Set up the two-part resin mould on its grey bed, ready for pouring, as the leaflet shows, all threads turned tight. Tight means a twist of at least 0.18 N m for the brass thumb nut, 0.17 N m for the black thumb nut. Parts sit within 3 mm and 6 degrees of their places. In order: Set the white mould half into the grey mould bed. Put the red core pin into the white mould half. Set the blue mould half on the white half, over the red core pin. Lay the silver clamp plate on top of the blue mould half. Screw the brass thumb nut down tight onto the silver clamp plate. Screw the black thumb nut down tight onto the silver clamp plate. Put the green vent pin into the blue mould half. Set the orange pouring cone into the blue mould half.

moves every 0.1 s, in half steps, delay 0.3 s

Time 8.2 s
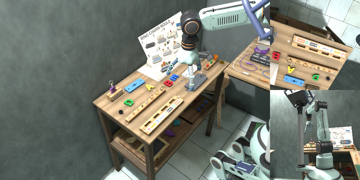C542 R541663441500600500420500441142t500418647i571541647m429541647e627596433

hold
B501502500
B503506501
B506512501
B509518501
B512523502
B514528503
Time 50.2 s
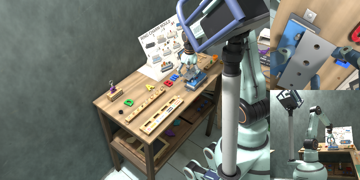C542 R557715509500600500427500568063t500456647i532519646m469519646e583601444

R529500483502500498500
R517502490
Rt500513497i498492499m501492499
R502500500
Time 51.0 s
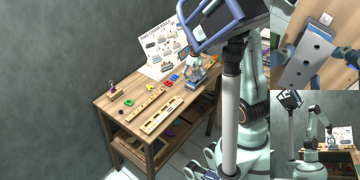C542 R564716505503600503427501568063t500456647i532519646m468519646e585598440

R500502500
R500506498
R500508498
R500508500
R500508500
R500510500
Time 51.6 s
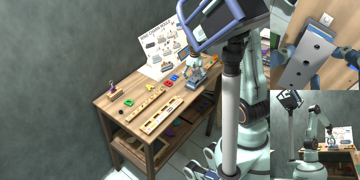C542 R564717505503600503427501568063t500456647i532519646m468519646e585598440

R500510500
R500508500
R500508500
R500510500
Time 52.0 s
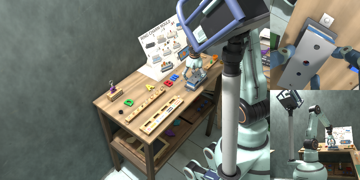C542 R564719505504600503427501568063t500456647i532519646m468519646e584599441

R500510500
R500506500
hold
hold
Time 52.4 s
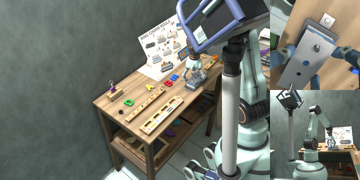C542 R564721505503600503427501568063t500456647i532519646m468519646e584600442

Rt500506499i499496500m501496500
R500502500t500501500i500500501m500500501
Rt500498500i502501500m498501500
R500500500t500497500i503502500m497502500
R500496500
R500488502
R506468503t500501500i503501500m496502500
R515454511500498500500t500502500i504501500
R545460534500496500500m496501500
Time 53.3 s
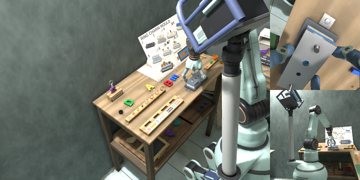C542 R564721505504600503427501568069t500453647i534521646m466521646e584600442

R574474559498492500500
R589490572498490500500t500501500
R593498572498490500500
R593500572498490500500
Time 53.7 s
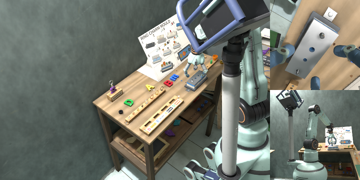C542 R569713508503600503426500567073t500454647i538522646m463522646e586598440

R591500572500490502500
R593500572500490502500
R593500572500490500500
R587504570500490500500
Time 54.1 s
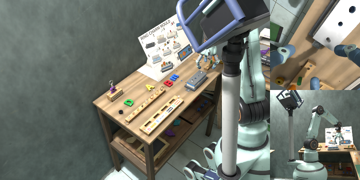C542 R589712524502600501421501561074t500455647i539522646m461522646e590602450

R580510565500492500500
R567518552500494500500
R550526538500496500500
R528530521
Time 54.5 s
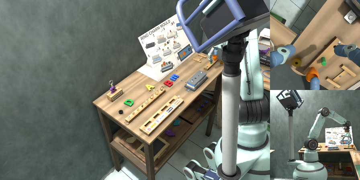C542 R609712540500600500416500555074t500455647i539522646m461522646e597609463

R509528507
R500516500
hold
R500502500
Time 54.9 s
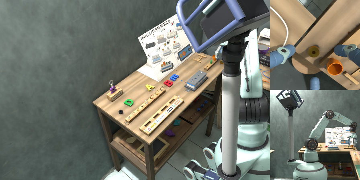C542 R620717549499600499415500552074t500455647i539522646m461522646e603616473

hold
Rt500506500i495497500m505497500
R500508504t500512500i490494500m510494500
R501518508t500512500m510494500
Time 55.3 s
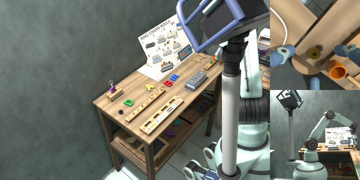C542 R620719549500600500415500552074t500455647i539522646m461522646e603617473

R499524508t500512500i490494500m510494500
R498526504t500502500i499500500m501500500
R500524502t500505499i495497499m505497499
R500522500t500504500i497498500m504498500
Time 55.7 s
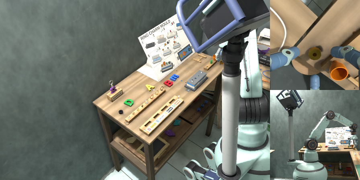C542 R620721550500600500415500552056t500464647i531518646m468518646e603618475

R500520500m504498500
R500516500i497499501m503498501
R500512500t500501500i499500500m501499500
R500508500t500505498i494497498m506497498
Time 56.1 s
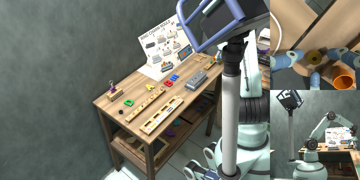C542 R620726550500600500415500552044t500471646i526515646m474515646e603620477

Rt500501500i499499500m501500500
hold
Rt500498501
hold
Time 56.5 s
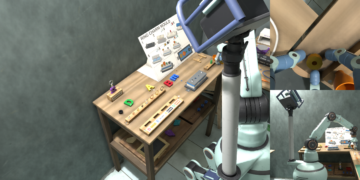C542 R620729550500600500415500552037t500474646i523514646m477513646e603621478

Rt500505500i496498500m504498500
Rt500505500i492495500
Rt500505500i496498500
Rt500505500i496498500m504497500
Ri497498500m504498500
Rt500501500i499499500m500499500
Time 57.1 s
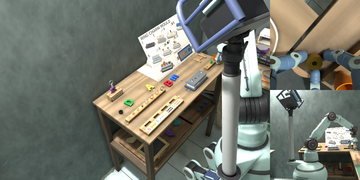C542 R620729550500600500415500552030t500478647i520512646m480512647e603622478

Rt500503498i495497498m504497498
Rt500506496i491495495m508495495
Rt500509496i489494494m511494494
R500496500t500506498i494496497m507496497
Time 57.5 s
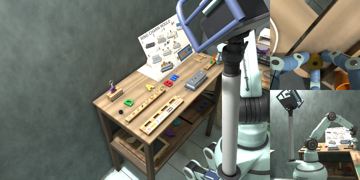C542 R620729550500600500415500552025t500480647i517510647m482511647e603621478

R500488500502498500500
R498468498502490500500
R493448493500478500500
R474430476498458498500
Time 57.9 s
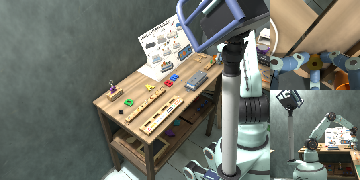C542 R620729550500600500415500552023t500481646i516510646m482510646e603621478

R452424456500436498500
R430440438500420500500t500506497i493495496m509496496
R417466425498412500500t500507497i492495496m510495496
R413488424498408500500t500508496i491494495m511495495
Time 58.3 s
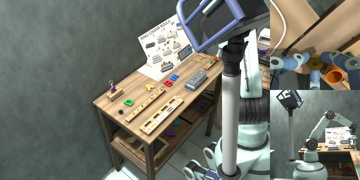C542 R618719548500600500407500536023t500481646i516510646m482510646e601616472

R413496424498404500500m510494495
R415500424498402500500
R412500422498402500500
R412500422500404500500
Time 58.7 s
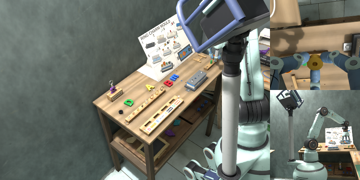C542 R601710533500600501404500473023t500481646i516510646m483510646e594605457

R410500420498406502500
R412500422498414502500
R417500427498424500500
R428500434498440500500
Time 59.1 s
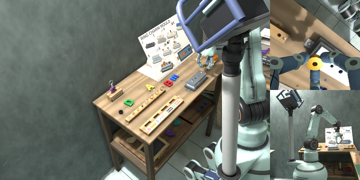C542 R582710516501600501447501415023t500481646i516509646m483510646e589599443

R441504447498458502500
R463514469498478502500
R483522486
R494516497t500506498i493495497m509496496
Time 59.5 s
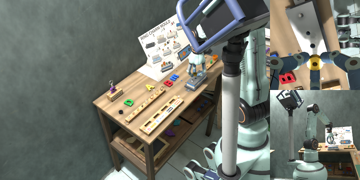C542 R564710500501600500502500400023t500481646i516509646m483510646e587596433

R498506500500500502500t500505498i494496497m507497497
hold
hold
hold
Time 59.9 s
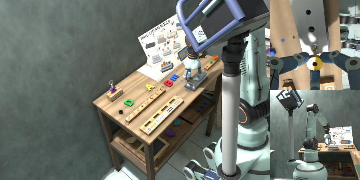C542 R559713495500600500512500401023t500481646i516509646m483510646e587596433

R504500504
R509502505
R509502505
R509502505
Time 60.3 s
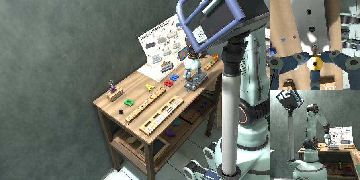C542 R559714495499600500512500401023t500481646i517509646m483510646e587596433

R511502507
R511502507
R507502505
hold
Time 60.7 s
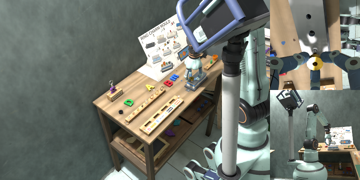C542 R561714496499600500512500401023t500481646i517509646m483510646e587596434

R500504500
R500506500
R500508500m506495497
R500508500
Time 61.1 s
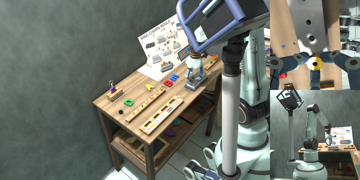C542 R562714498499600500512500401023t500481646i517509646m483510646e587596435

R500508500
R500508500
R500506500
R500500500t500506498i493496497m508496497
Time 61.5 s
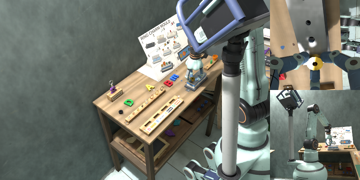C542 R562716498499600500512500401023t500481646i517509646m483510646e586597436

Ri492496497m509495496
Rt500507497
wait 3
R500500500500516498500t500505498i494496497m507496497
R500500500500538498500t500506497i493495496m508495496
R500500500500572500500i492495496m509495496
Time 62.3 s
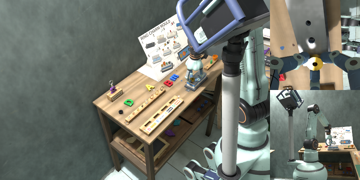C542 R562717498499600500512500401023t500481646i516510646m483510646e586597436

R500500500500600502500
R500500500500612500500t500507497i491495496
R500500500500616500500t500508497i489495495m510493495
R500502500500616500500t500509496i488494494m511492494
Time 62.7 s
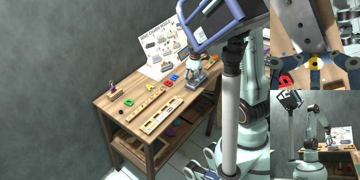C542 R562717498500600500482500402023t500481646i517509646m483510646e586597436

R500500500500616500500t500510496i487494494m512492494
R500500500500616500500
R500500500500618500500
R500500500500616500500m512492494
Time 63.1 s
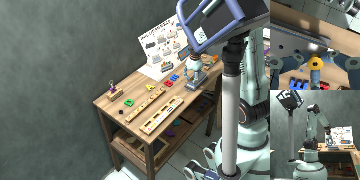C542 R562717497500600500414500449023t500481646i517509646m483510646e586597436

R500500502500616500500
R500500502500618500500
R500500500500616502500
R500500500500618502500
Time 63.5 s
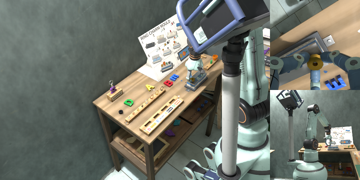C542 R562717497500600500406500533022t500481646i516509646m483510646e586597436

R500500500500616500500
R500500500500616500500
R500500500500616500500
R502500500500616500500
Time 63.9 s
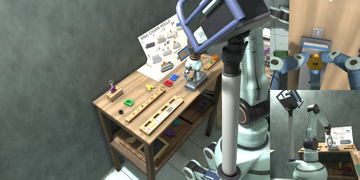C542 R562717497500600500467500594022t500481646i517509646m484510646e586597436

R502500500500616500500
R500500500500616500500
R500500500500616500500
R502500500500616500500
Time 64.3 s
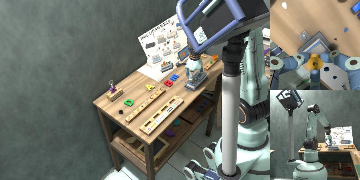C542 R562717497500600500551500586022t500481646i517509646m484510646e586597436

R502500500500616500500
R500500500500616500500
R500500500500616500500
R500500500500616500500
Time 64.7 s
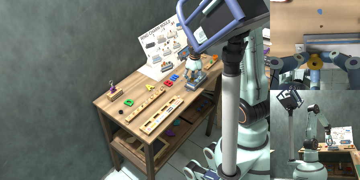C542 R562717498500600500599500515022t500481646i517509646m484510646e586597436

R500500500500606500500
R500500500500568500500m511491494
hold
Rt500508497i489495495m509493495
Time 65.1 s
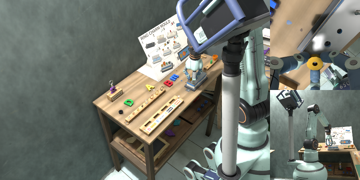C542 R562717498500600499575500434022t500481646i517509646m483510646e586597436

Rt500506497i491496496m507494496
Rt500505498i493497497m506496497
R500502500500494500500t500502499i498499499m502498499
R500502500500484500500t500499500i501500500m499500500
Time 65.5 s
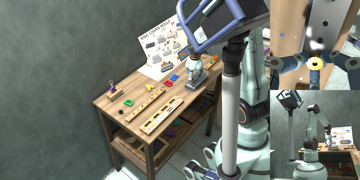C542 R562717498500600500552500414023t500481646i516509646m483509646e586597436

R500500500500464500500t500497500i503501500m498501500
R500500500500440500500
R500500500500416500500
R500500500500398500500t500499500
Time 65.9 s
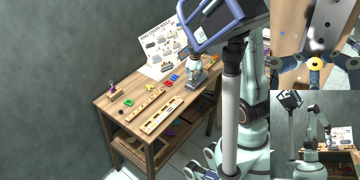C542 R562717498500600500560500420025t500480646i517510646m481510646e586597437

R500500500502388500500
R500500500502386500500t500499500i501501500m499501500
R500500498500386498500t500499500
R500500500500386498500
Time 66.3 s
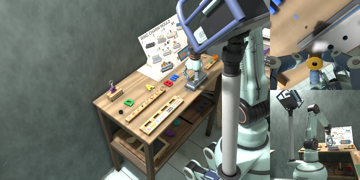C542 R562717498500600500597500474029t500478646i519511646m480511646e586597437

R500500500500388500500i501501501
R500500500498386500500
R500500500498384500500t500499500
R500500500500386500500
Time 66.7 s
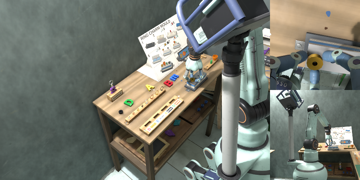C542 R562717498500600500583499556031t500477646i520512646m480511646e586597436

R500500500500388500500
R500500500500386500500
R500500500500386500500
R500500500500384500500
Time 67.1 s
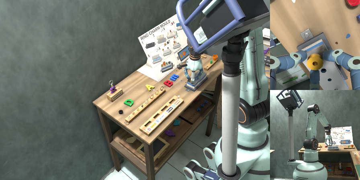C542 R562717497500600500511500599032t500476646i521512647m479511646e586597436

R500500500500388498500
R500500500500388498500
R500500500500386500500
R500500500500386500500
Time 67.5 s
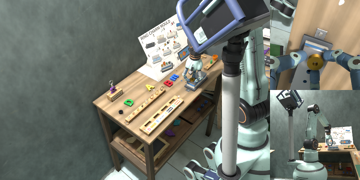C542 R562717498500600500432500573032t500476646i521512647m479511646e586597436

R500500500500386500500
R500500500500386500500
R500500500500386500500
R500500500500386500500
